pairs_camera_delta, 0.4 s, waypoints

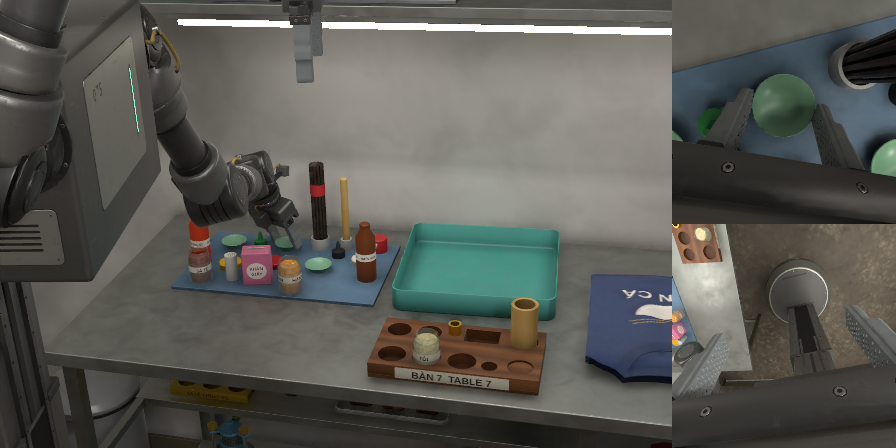R -33 -210 1274, 5 91 42, -8 42 -90, 110. L -112 34 2238, 30 71 64, 74 25 -62, 57. Base. Camera 1004, -5 -90 -42

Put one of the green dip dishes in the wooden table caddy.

R: position x=+0 y=+0 z=+0 | L: position x=+0 y=-15 z=-10 rotation rx=-0.4 ry=+0.2 rz=+0.7 grip=-3 | base forward=+0 left=+0 turn_left=+0.0
